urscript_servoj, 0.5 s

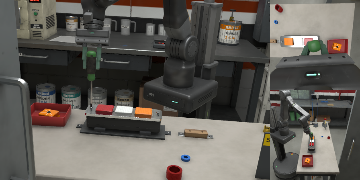R joints 5 28 83 20 53 -53, 591 -45 235, 32 25 -91, 62 -78 1, 33. Torso joints 527. Base. Camera 1318 695 546, -75 -56 -36, -62 79 5
servoj([0.0860, 0.4801, 1.4454, 0.3506, 0.9311, -0.9295])
rq_move(180)
set_torso([0.527])
set_base([0.000, 0.000, 0.0000])

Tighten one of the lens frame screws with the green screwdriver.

servoj([-0.0818, 0.4400, 1.6134, -0.1612, 0.6917, 0.3613])
rq_move(202)
set_base([0.000, 0.000, -0.0004])
